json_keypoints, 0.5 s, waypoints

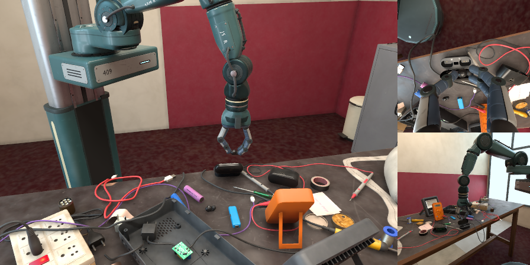R 520 70 81, 0 0 -100, 82 57 0, 17, tips 0 -17 122, 10 16 123, -10 15 123. Camera 834 -552 477, -52 73 -44, 82 57 -2
{"arm": {"points": [520.3, 70.2, 201.0, 505.0, 59.4, 81.0, 535.8, 80.7, 81.0], "thumb": [0.0, -16.8, 121.7], "index": [9.7, 15.6, 123.3], "middle": [-9.7, 14.6, 122.9]}}

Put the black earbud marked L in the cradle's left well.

{"arm": {"points": [521.3, 70.6, 189.0, 512.3, 64.3, 69.0, 530.8, 77.1, 69.0], "thumb": [0.0, -12.7, 120.4], "index": [9.7, 11.4, 122.2], "middle": [-9.7, 12.8, 121.8]}}
